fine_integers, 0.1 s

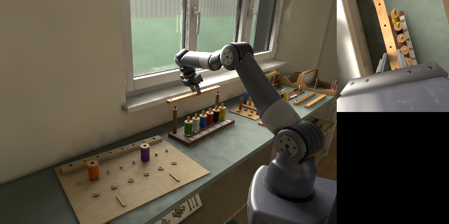R 536 -443 239, -20 -45 -87, -92 39 1, 25. Base. Camera 160 793 649, 37 -85 -38, -91 -40 1
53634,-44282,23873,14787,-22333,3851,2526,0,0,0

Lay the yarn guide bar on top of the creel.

53704,-48308,23521,14774,-22300,3917,1573,-2,-2,0
